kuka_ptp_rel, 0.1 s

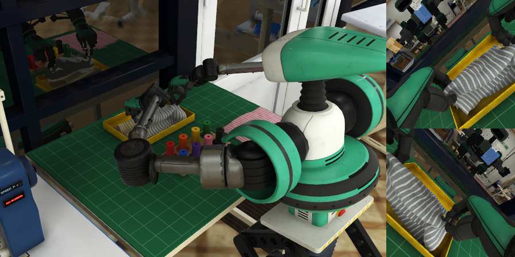R joints 94 35 -90 86 -131 52 -131, 672 -81 883, 18 0 -98, 95 26 17, 0, tips 14 41 123, 23 53 125, 6 53 124, -10 43 56, -22 42 51. L joints 87 39 -81 94 41 -62 57, 652 107 889, 17 0 -98, -98 10 -17, 0, tips 16 -41 123, 24 -57 125, 5 -56 125, -10 -43 56, -22 -41 51. Torso joints 200. Base. Camera -408 889 1764, 58 -58 -57, -68 -73 4

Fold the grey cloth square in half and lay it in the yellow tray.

R: PTP_REL {A1 0.22, A2 -0.01, A3 0.10, A4 0.02, A5 0.27, A6 0.19, A7 -0.17}
L: PTP_REL {A1 0.04, A2 -0.03, A3 0.03, A4 -0.05, A5 0.05, A6 -0.02, A7 -0.05}
